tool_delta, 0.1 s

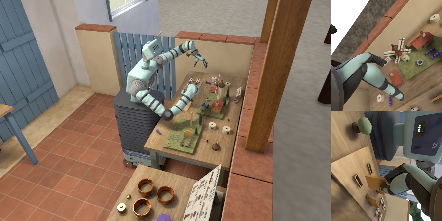R 128 1114 1672, 26 77 58, -91 0 41, 2, tips 13 32 104, 19 47 106, 5 47 105. L 262 929 1845, 0 100 -1, -96 0 29, 81, tips 13 10 103, 18 -89 104, 3 -90 105. Base. Camera 1231, -3 60 80, 100 4 0

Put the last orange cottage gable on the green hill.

R523485459510500513498t501514495i499492497m499494496 L501500500500500500500 B500500500
